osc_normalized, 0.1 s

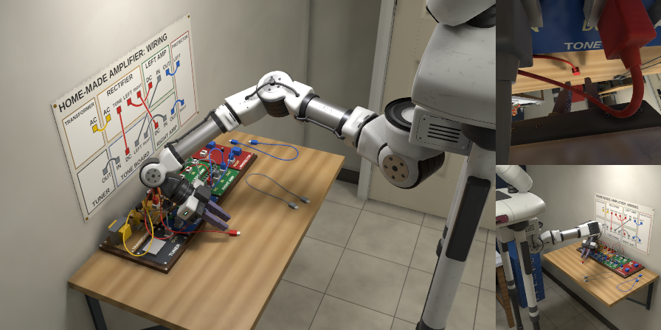R 658 69 43, -73 -23 -65, 30 -96 0, 25. Base. Camera 150 935 959, 36 -72 -59, -90 -43 -3

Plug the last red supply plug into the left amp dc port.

[-0.022, -0.007, -0.041, 0.000, 0.000, 0.000, 0.55, 0.000, 0.000, 0.000]
